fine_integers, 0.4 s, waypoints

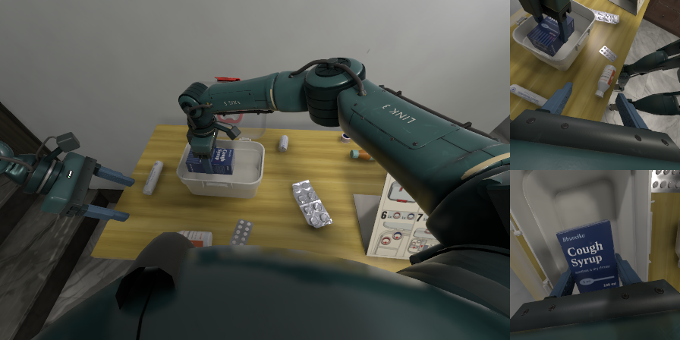R 559 -46 846, 1 -1 -100, -92 40 -1, 64. L 434 158 934, -9 -65 -75, -99 12 1, 80. Base. Head -19 51. Camera 101 -25 1347, 59 -21 -78, -33 -94 0
55923,-4606,84607,-17238,26246,-230,6439,43431,15804,93389,16748,-18904,6174,7966,0,0,0,-3342,8935

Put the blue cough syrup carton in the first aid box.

55832,-4632,79223,-17227,26222,-255,5470,43419,15801,93407,16745,-18906,6179,7966,-8,-6,-2,-3334,8935
